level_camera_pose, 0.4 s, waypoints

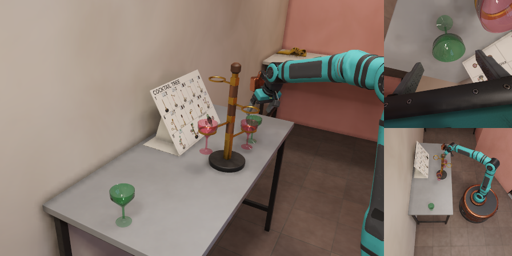R 321 545 1398, -19 90 40, -91 -1 -42, 100. Camera 707, 2 42 91, 100 -4 0
R580636600481590540409499458100

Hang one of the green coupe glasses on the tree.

R577649605482590540409500458100
